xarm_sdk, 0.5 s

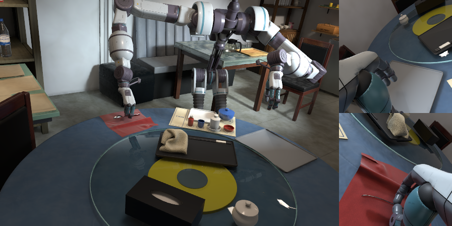R 447 -656 18, 2 -8 -100, 98 20 0, 0, tips 24 48 132, 28 66 135, 9 55 81. L 622 99 206, 1 -1 -100, -98 20 -1, 77, tips 21 -9 153, 30 -106 155, 6 -106 155. Base. Camera 1978 -733 794, -88 19 -43, 16 98 9
right.set_servo_cartesian([447.1, -656.2, 17.7, 180.0, 4.4, 101.4])
right.set_gripper_position(0)
right.move_thumb(23.9, 47.9, 132.1)
right.move_index(28.2, 66.1, 134.8)
right.move_middle(8.6, 54.9, 81.1)
left.set_servo_cartesian([621.8, 98.9, 205.8, -179.6, -0.3, -101.6])
left.set_gripper_position(549)
left.move_thumb(21.4, -9.0, 153.4)
left.move_index(29.7, -106.2, 154.6)
left.move_middle(5.7, -106.4, 154.7)
base.move(0.0, 0.0, 0.0)

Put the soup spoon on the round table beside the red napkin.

right.set_servo_cartesian([446.7, -656.5, 8.7, 180.2, 2.3, 101.0])
right.move_thumb(25.0, 48.2, 132.0)
right.move_index(28.8, 63.0, 132.7)
right.move_middle(8.6, 55.0, 81.2)
left.set_servo_cartesian([622.1, 99.0, 205.8, -179.6, -0.2, -101.6])
left.set_gripper_position(554)
left.move_thumb(21.6, -8.5, 153.3)
left.move_index(29.7, -106.5, 154.6)
left.move_middle(5.7, -106.6, 154.8)
